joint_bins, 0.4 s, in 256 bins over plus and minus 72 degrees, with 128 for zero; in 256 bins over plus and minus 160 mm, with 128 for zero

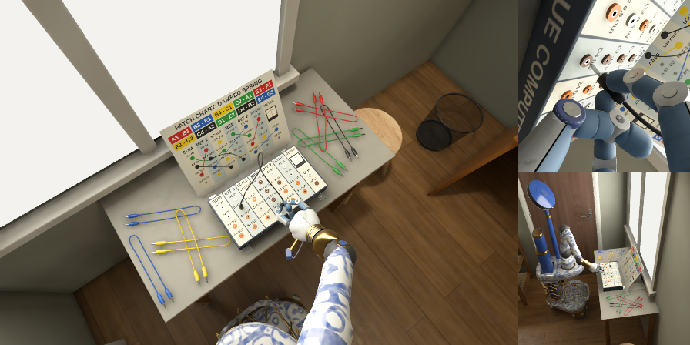R joints 58 10 -5 126 75 45 -119, 415 -307 90, 77 0 -64, 64 0 77, 18, tips 0 28 102, 12 4 146, -8 6 146. Torso joints 329. Base. Camera 264 -94 995, 30 -22 -93, -58 -82 1

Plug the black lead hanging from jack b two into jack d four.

128 130 128 129 130 127 125 35 128 128 128 128 128 128 128 128 128 128 128 128 128
